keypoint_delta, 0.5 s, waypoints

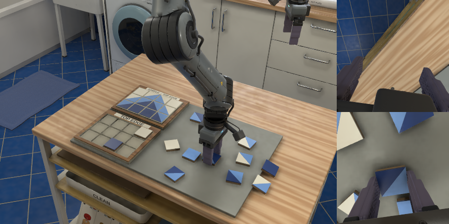R 137 819 892, 0 100 0, -55 0 -84, 44. L 442 596 1292, 0 100 0, -4 0 -100, 94. Base. Camera 849, 0 59 81, 100 0 0

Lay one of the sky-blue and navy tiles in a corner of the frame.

R480471505501501494499501508 B500500500
